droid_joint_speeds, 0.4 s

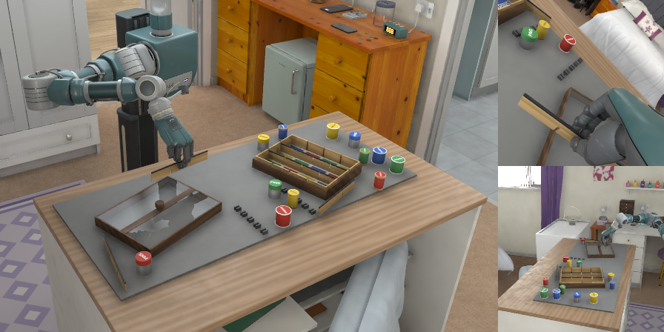R joints 129 84 -117 120 -104 69 -138, 483 -307 1061, 0 0 -100, 100 -6 0, 0, tips 15 39 124, 23 53 125, 6 52 125, -10 42 56, -22 42 51. Torso joints 678. Base. Camera 1518 -1272 1913, -54 66 -52, 76 65 4

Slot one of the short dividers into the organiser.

[0.00, 0.02, 0.00, -0.02, 0.01, -0.01, -0.03, 1.00, -0.003, 0.000, 0.000, 0.000, 0.000, 0.000, 0.000, 0.000, 0.000, 0.000, 0.003, -0.001, 0.000, 0.000, 0.000, 0.000, 0.114, 0.098, 0.493]
